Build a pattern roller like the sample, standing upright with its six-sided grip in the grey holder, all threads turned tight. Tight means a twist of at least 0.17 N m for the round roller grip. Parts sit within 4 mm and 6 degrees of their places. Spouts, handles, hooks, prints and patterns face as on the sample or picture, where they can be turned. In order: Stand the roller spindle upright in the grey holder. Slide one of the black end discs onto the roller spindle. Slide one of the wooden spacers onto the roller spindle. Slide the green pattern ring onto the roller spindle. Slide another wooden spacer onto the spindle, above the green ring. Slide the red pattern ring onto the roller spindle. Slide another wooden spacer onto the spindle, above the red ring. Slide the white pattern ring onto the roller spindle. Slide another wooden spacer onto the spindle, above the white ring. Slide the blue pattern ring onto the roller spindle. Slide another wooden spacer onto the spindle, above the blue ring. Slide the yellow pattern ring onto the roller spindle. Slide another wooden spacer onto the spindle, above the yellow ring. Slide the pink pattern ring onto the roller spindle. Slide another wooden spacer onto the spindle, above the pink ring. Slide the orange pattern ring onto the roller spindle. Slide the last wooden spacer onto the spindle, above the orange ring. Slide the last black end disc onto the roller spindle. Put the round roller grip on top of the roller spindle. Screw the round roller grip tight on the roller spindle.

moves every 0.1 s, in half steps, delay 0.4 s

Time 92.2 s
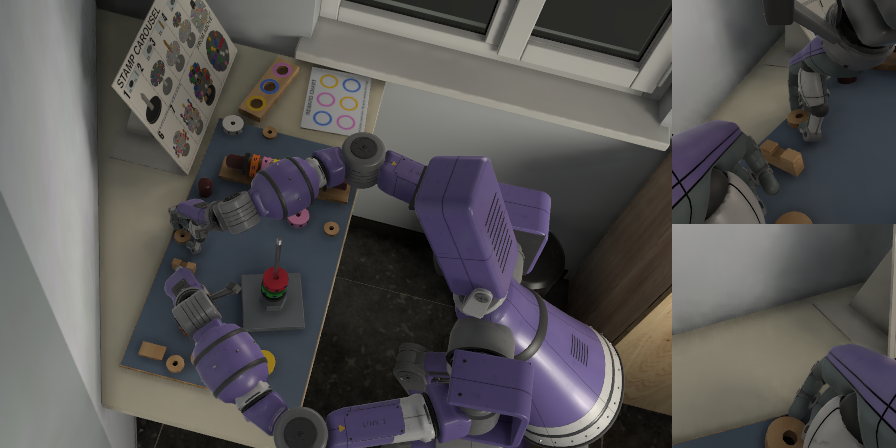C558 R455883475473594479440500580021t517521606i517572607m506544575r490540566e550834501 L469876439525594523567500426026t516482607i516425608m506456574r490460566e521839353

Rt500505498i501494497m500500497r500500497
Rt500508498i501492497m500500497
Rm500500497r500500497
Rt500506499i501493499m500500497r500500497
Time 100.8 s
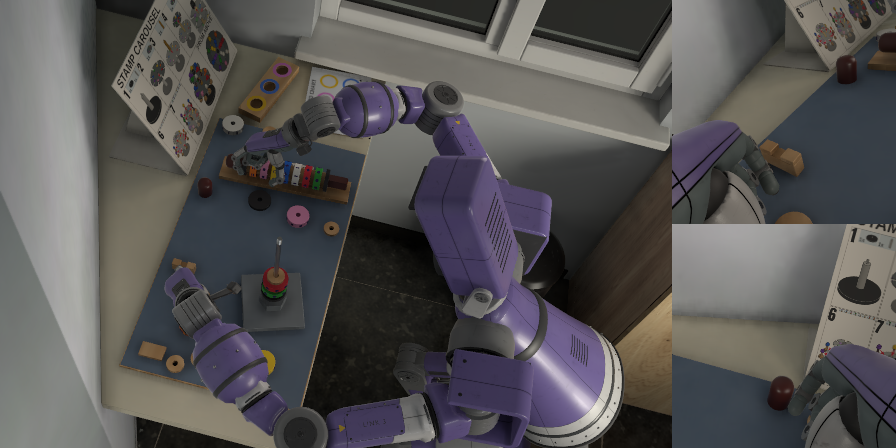C558 R493859507488594468407501536039t515510615i515584616m506543574r490540566e593828536 L469876438525594523567500426026t516482607i516425608m506456574r490460566e521839353

R472514604500512500500
R472514600500512500500
R473520598502512500500
R474536591502512500500
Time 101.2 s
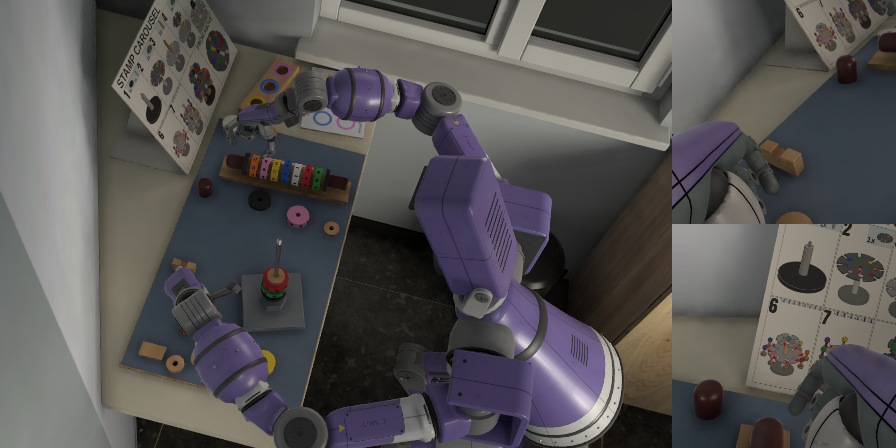C558 R487862529486594469410501543039t515510615i515584616m506543574r490540566e590829535 L469876439525594523567500426026t516482607i516425608m506456574r490460566e521839353

R479554579502512500500
R485552550502510502500
R490540527
R496522511
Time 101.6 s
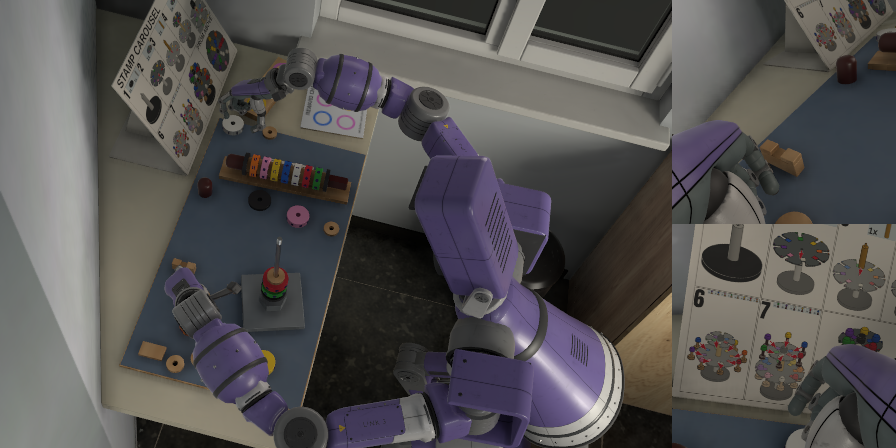C558 R481866549484594470414501550039t515510615i515584616m506543574r490540566e582830532 L469876438525594523567500426026t516482607i516425608m506456574r490460566e521839353

hold
R500500500500502500500
hold
hold
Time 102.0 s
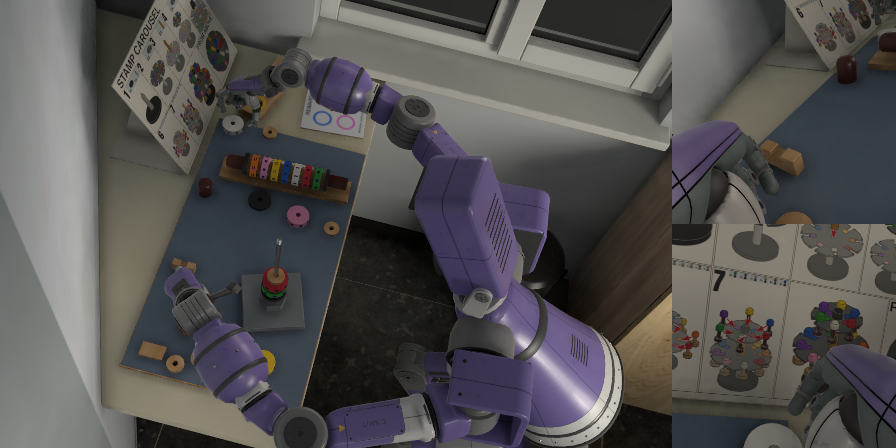C558 R479875557481594471416500554039t515510615i515584616m506543574r490540566e577834529 L469876439525594523567500426026t516482607i516425608m506456574r490460566e521839353

R497510495e502496500
R496522491
R496528491
R499526496t500503496i500497496
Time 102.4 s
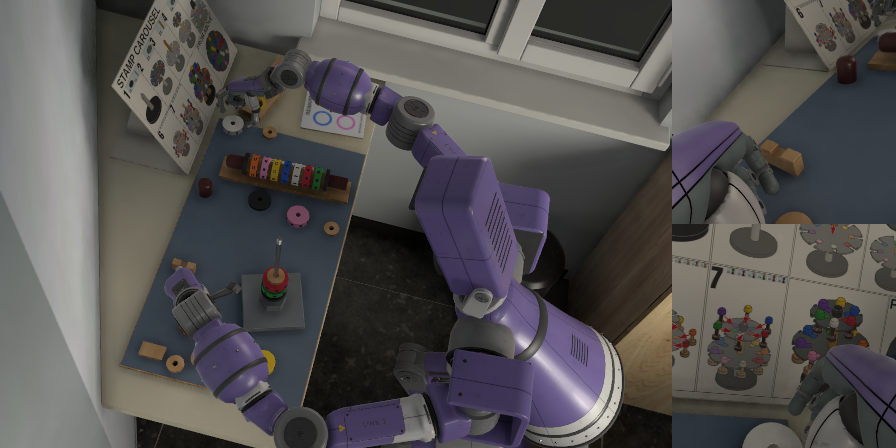C558 R479875557481594471416500555039t515510615i515584616m506543574r490540566e578834529 L469876439525594523567500426026t516482607i516425608m506456574r490460566e521839353

R498520498t501505493i501495493
R500516498t501505493i501496492
R500510500t501504496i501496496
Rt500501502i500499501
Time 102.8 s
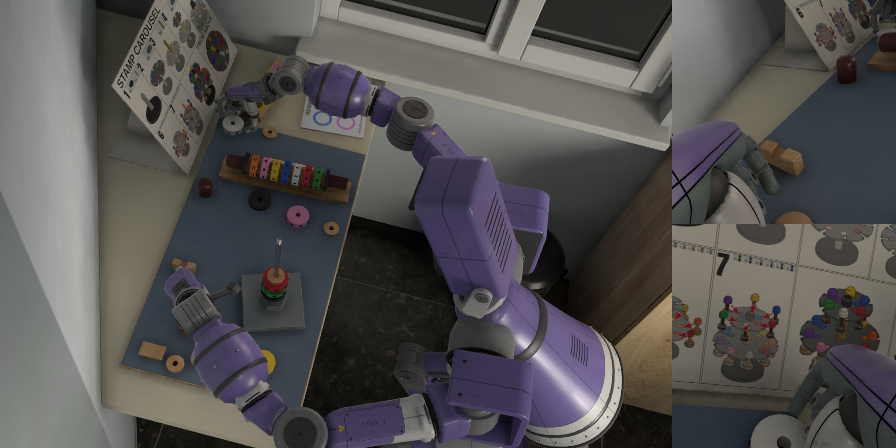C558 R478880555481594471416500555036t515512613i515582614m506543574r490540566e578835529 L469876439525594523567500426026t516482607i516425608m506456574r490460566e521839353

R500500500t499503503i500495502m500500498r500500498
Rt499507502i500492501m500500497r500500497
Rt500508500i501491499m500500497
Rt500508499i501492498m500500497r500500497
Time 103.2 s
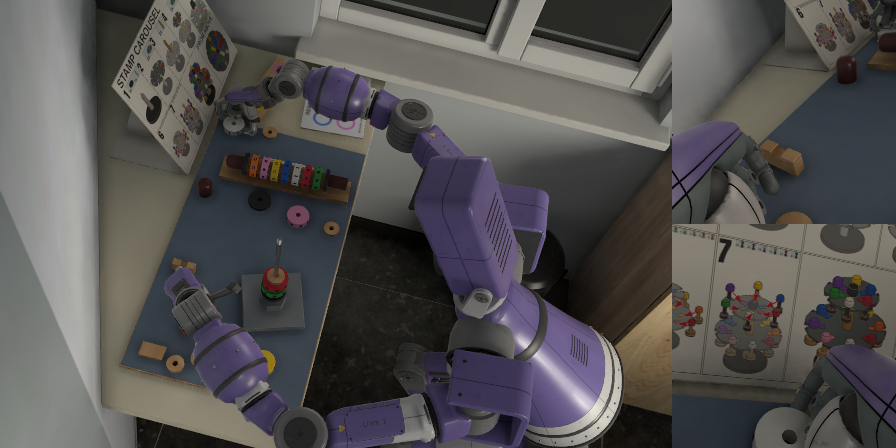C558 R478881555481594471416500555032t516515608i516580609m506543574r490540566e578836529 L469876438525594523567500426026t516482607i516425608m506456574r490460566e521839353

Rm500500497r500500497
Rm500500497
R500500500m500500497r500500497
R500488498
R502470492m500500497r500501497
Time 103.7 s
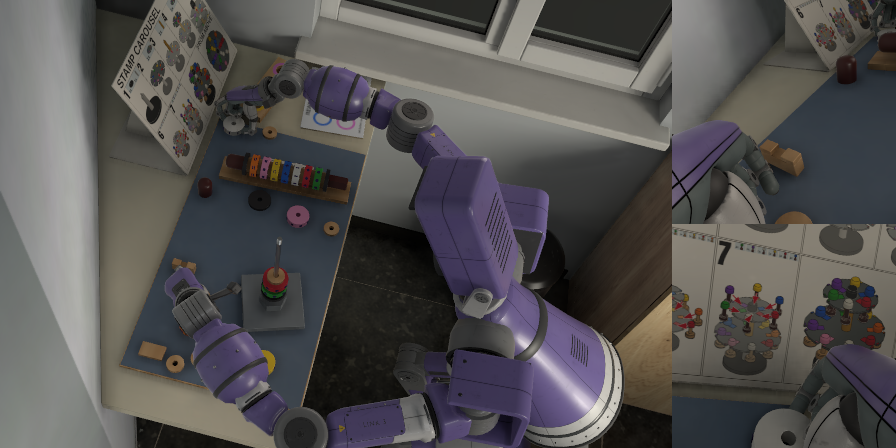C558 R478881555481594471416500555030t515515610i516578610m506543570r490540562e578836529 L469876438525594523567500426026t516482607i516425608m506456574r490460566e521839353

R507446469500496500500
R515434442500492500500
R519434420500490500500m500501498r500501499
R521440410500490500500
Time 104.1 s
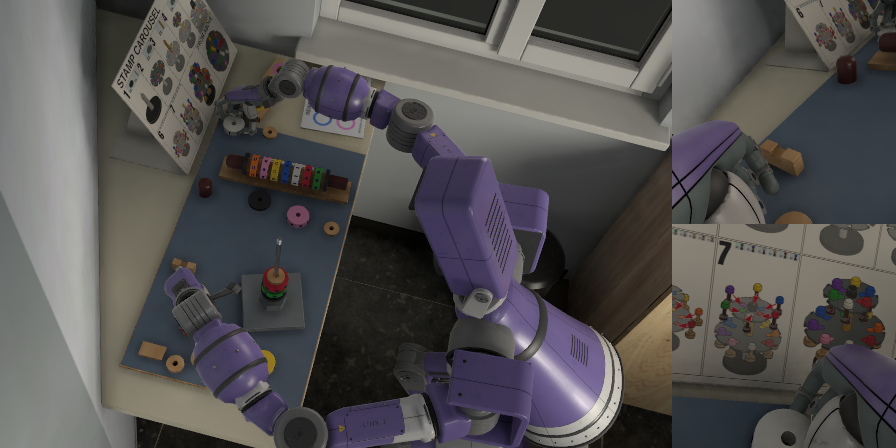C558 R478880555481594471416500555031t515515610i515578610m506543567r490540558e578835529 L469876439525594523567500426026t516482607i516425608m506456574r490460566e521839353

R522440407500490500500e528474514
R522440405498488500500m500501499r499501499e525476509
R522440405498488500500e515478505
R522442405498488498500e508478502
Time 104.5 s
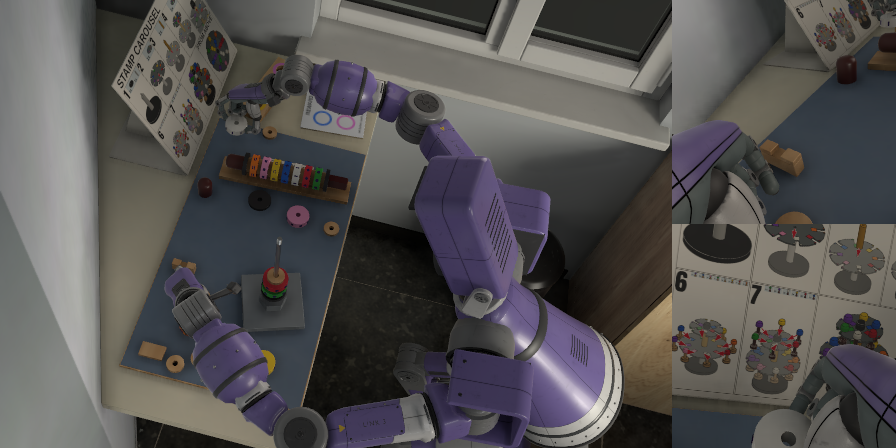C558 R481867542482594471414500550031t515515610i515578610m506544564r490542557e586830533 L469876439525594523567500426026t516482607i516425608m506456574r490460566e521839353

R520442406500490498500
R520442406500488500500
R521442404498488500500
R522442407498488500500
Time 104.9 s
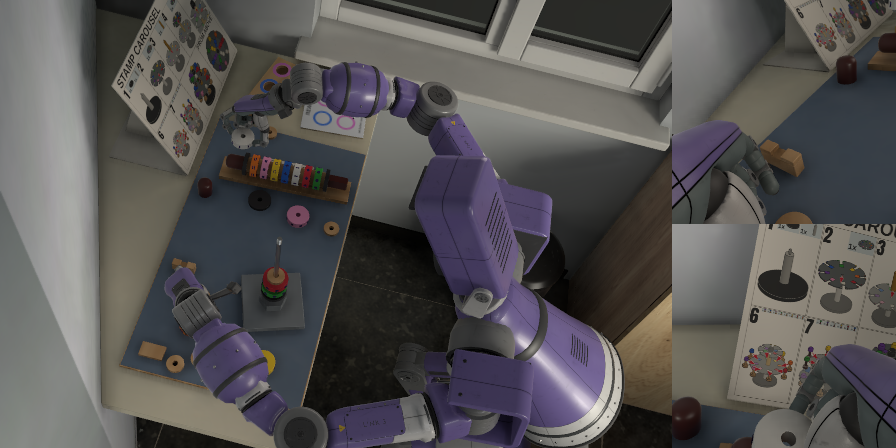C558 R486855523484594469410499544031t515515610i515578610m506545563r489543556e590826535 L469876439525594523567500426026t516482607i516425608m506456574r490460566e521839353

R522442407500490498500
R522442407500490498500e476468487
R521442404498490500500e475464482
R521442404498488500500
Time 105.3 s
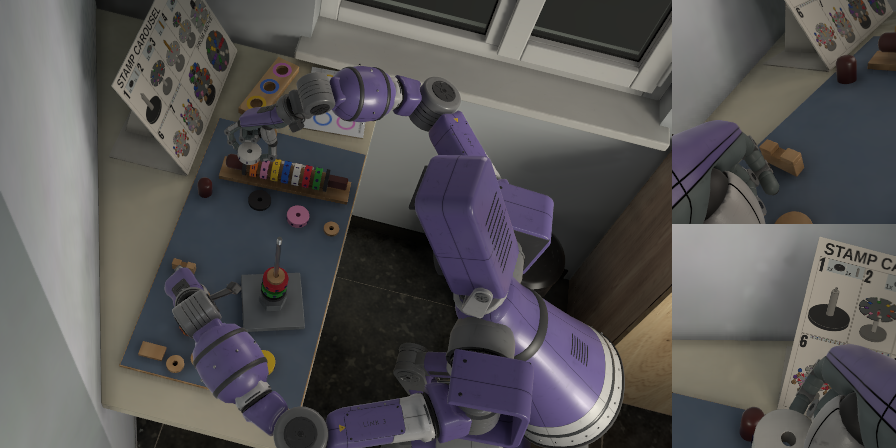C558 R491843504487594468407500537031t515515610i515578610m506545563r489543555e588822534 L469876439525594523567500426026t516482607i516425608m506456574r490460566e521839353

R522442405500488500500
R522440407500488500500
R522442409500490500500
R520442406500490500500e465452462
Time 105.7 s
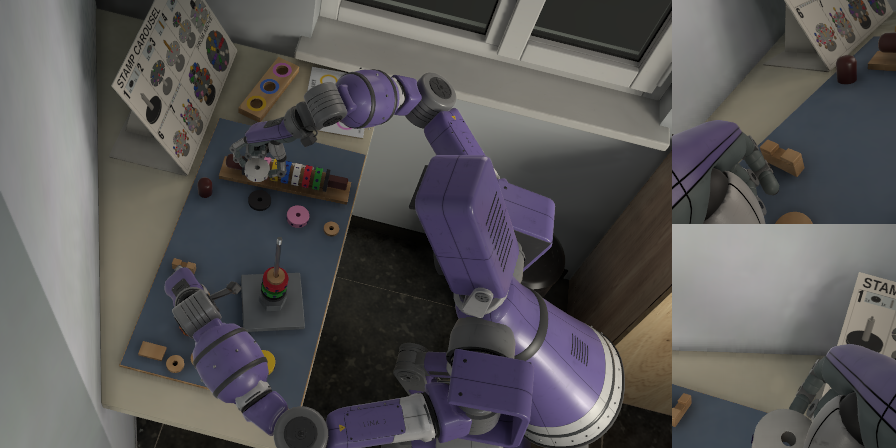C558 R496832485489594468405500530031t515515610i515578610m506545563r489543555e582815530 L469876439525594523567500426026t516482607i516425608m506456574r490460566e521839353

R521444404498488500500
R522448405498488500500
R522462407500492500500
R521480410500496500500
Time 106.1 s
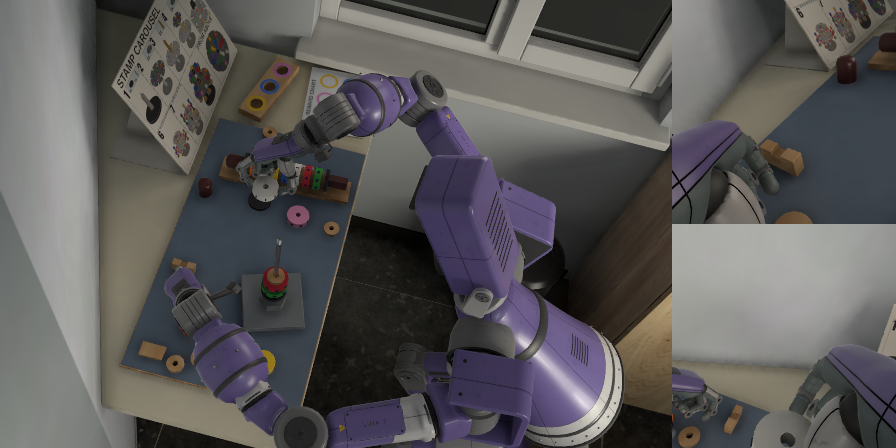C558 R500819465492594467403499523031t515515610i515578610m506545563r489543555e575807524 L469876439525594523567500426026t516482607i516425608m506456574r490460566e521839353

R517496428
R512504452
R505504477t501508498i501493499
hold
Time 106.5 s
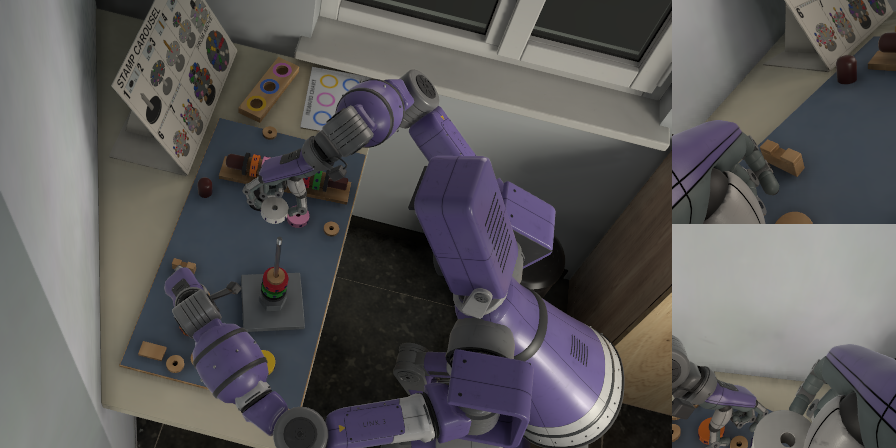C558 R505811446494594467401500517031t515515610i516578610m506545563r489543555e568799515 L469876439525594523567500426026t516482607i516425608m506456574r490460566e521839353

R500500500500498500500
R500500500
hold
hold
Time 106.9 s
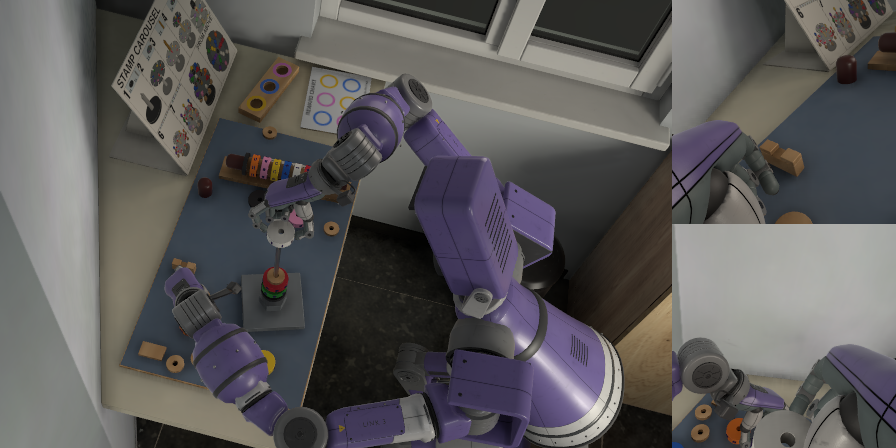C558 R507811437494594466401500516031t515516610i516578610m506545563r489543555e565798511 L469876439525594523567500426026t516482607i516425608m506456574r490460566e521839353

R500504500500500502500
R500506500499500506500
R500510500
R500510502e505500505
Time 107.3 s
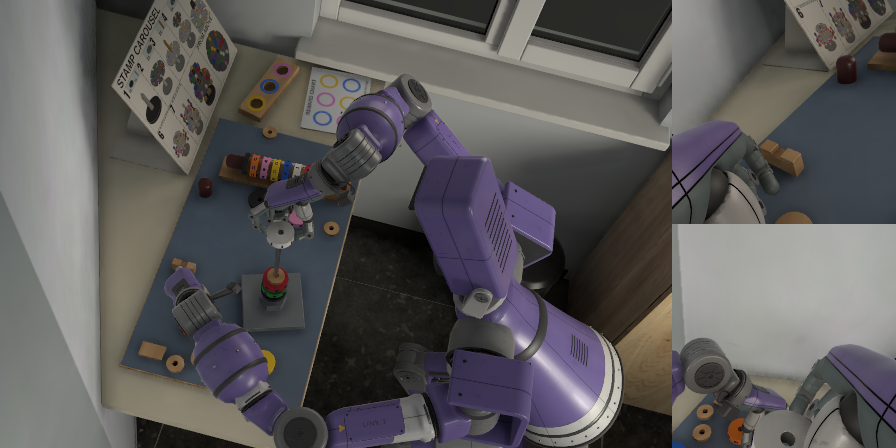C558 R507811437494594466401500515031t515516610i516579610m506545563r489543555e565798511 L469876438525594523567500426026t516482607i516425608m506456574r490460566e521839353

R500512500
R500510500
R500512500
R500512500
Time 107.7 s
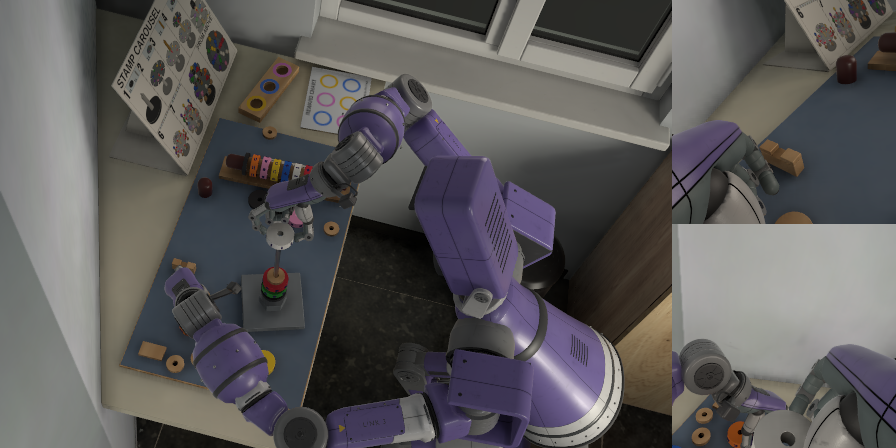C558 R507813437492594466401497515031t515516610i516579610m506545563r489543555e566799513 L469876439525594523567500426026t516482607i516425608m506456574r490460566e521839353

R500512500
R500510500
R500510500
R500510500
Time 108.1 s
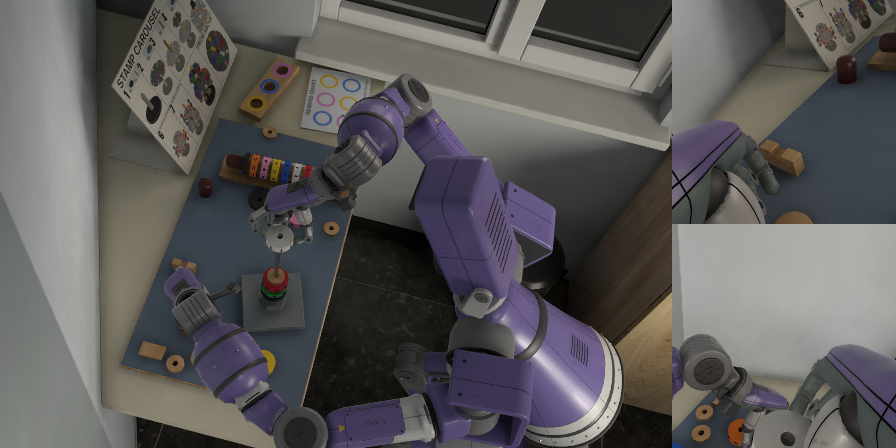C558 R507815437492594466401497515031t515516610i516579610m506545563r489543555e566800513 L469876438525594523567500426026t516482607i516425608m506456574r490460566e521839353

R500508500
hold
hold
hold
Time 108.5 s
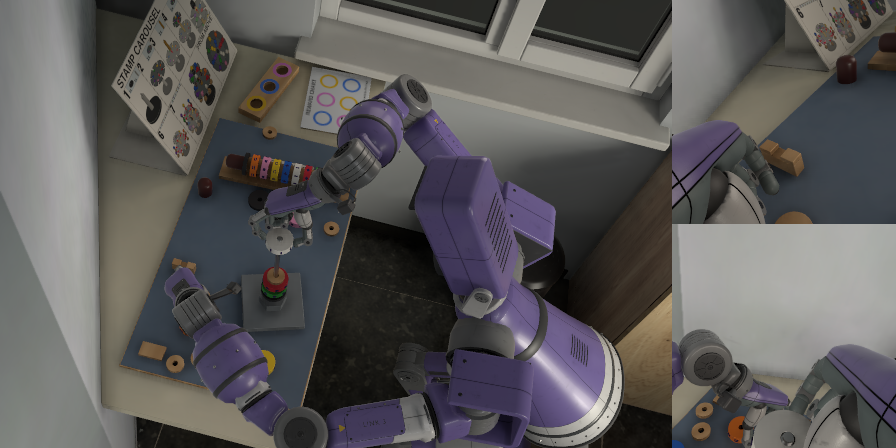C558 R507817437492594466401497515031t515516610i516579610m506545563r489543555e566801514 L469876439525594523567500426026t516482607i516425608m506456574r490460566e521839353

R500512500
R500530500
R500558502500502498500
R500578502
R498590500500500498500e499538514
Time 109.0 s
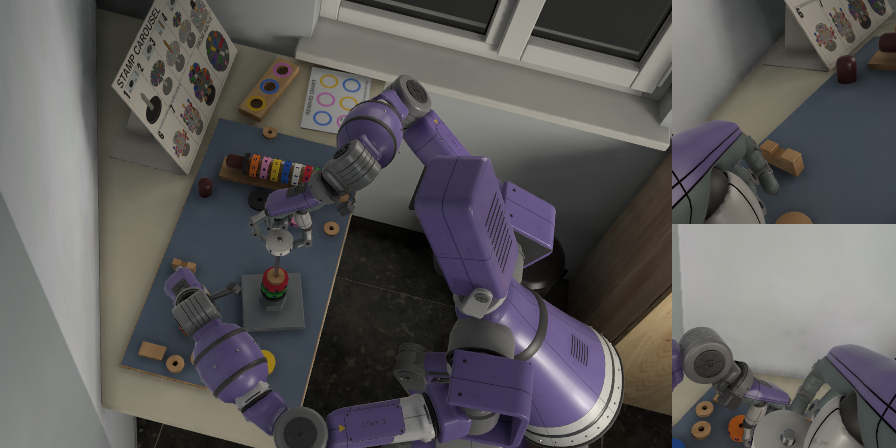C558 R507818437492594466401497515031t515516610i516579610m506545563r489543555e566802514 L469876438525594523567500426026t516482607i516425608m506456574r490460566e521839353

R500594500501500496500e499540514
R500584500e498536510
R500570500
R500548500
